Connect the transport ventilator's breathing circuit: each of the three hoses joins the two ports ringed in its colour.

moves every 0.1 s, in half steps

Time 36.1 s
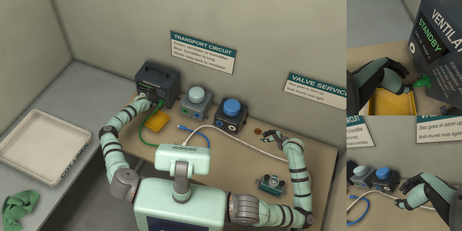C553 R601829464430565529551517584023t513522604i520557606m505557605e625837369 L461869550566563541575444465023t513478604i520443605m505442605e415811458

L493474450515530504500
L505488447517532506500
L507492449517532506500
L510494450517532506500
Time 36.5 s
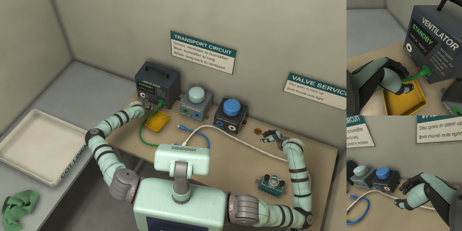C553 R600829464430566529551517584023t513522604i520557606m505557605e625837369 L460864538572562532566454441023t513478604i520443605m505443605e402808452

L510494450517532506500
L507492449515532504500
L507492449515532504500
L508494451517532506500
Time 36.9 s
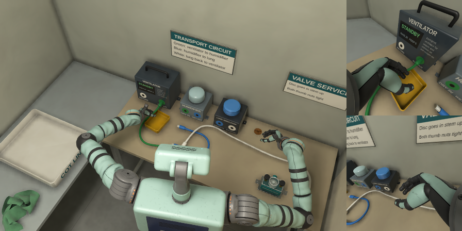C553 R600829464430566529551517584023t513522604i520557606m505557605e625837369 L462863527575562522551466421023t513478604i520443605m505443605e394807445

L510494450517532506500
L510494450517532506500
L508494451517532506500
L509492448515532504500
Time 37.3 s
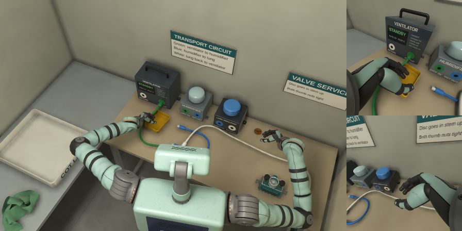C553 R600829464430566529551517584023t513522604i520557606m505557605e625837369 L464862517576563513534478409023t513478604i520443605m505443605e388807440

L509492448515532504500
L508496451517532506500
L508502451517532506500
L508510453517532506500
